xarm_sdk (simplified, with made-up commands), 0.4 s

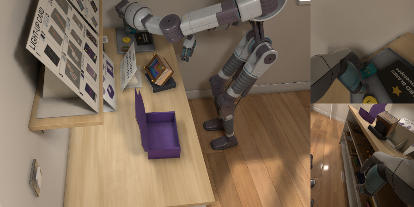R 296 -141 732, 1 1 -100, 67 75 1, 43, tips 22 26 153, 30 90 155, 5 90 155. L 678 -379 847, 0 0 -100, 6 100 0, 61, tips 21 -17 154, 30 -99 154, 6 -99 155. Base. Camera 854 1568 2063, -13 -69 -71, -98 18 1
right.set_servo_cartesian([295.8, -141.2, 731.8, 179.4, 0.0, 138.2])
right.set_gripper_position(308)
right.move_thumb(21.6, 26.3, 152.9)
right.move_index(30.2, 90.1, 154.9)
right.move_middle(5.3, 89.7, 154.6)
left.set_servo_cartesian([677.5, -379.4, 846.5, 180.0, 0.1, 176.5])
left.set_gripper_position(439)
left.move_thumb(21.0, -17.0, 153.7)
left.move_index(30.2, -98.7, 154.5)
left.move_middle(5.6, -99.0, 154.5)
base.move(0.0, 0.0, 0.0)

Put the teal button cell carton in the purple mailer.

right.set_servo_cartesian([295.7, -141.2, 731.6, 179.4, 0.0, 138.2])
right.move_thumb(21.7, 26.8, 152.9)
right.move_index(30.2, 90.3, 154.9)
right.move_middle(5.3, 89.8, 154.6)
left.set_servo_cartesian([674.4, -382.8, 844.6, 180.0, 0.0, 176.5])
left.set_gripper_position(443)
left.move_thumb(21.2, -16.6, 153.7)
left.move_index(30.2, -98.9, 154.5)
left.move_middle(5.7, -99.7, 154.5)
